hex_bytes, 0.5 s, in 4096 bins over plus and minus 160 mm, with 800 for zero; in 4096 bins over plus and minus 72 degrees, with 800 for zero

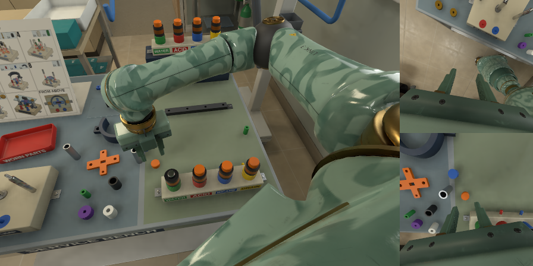R -124 430 268, 0 100 -1, 91 0 41, 38. L -491 275 -47, 0 100 0, 95 0 32, 47. Base. Head -39 52. Camera 1357, 0 79 62, 100 0 0

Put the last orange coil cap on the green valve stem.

8327EB9CF7F57FF810A85800800800800800800929800800800800800
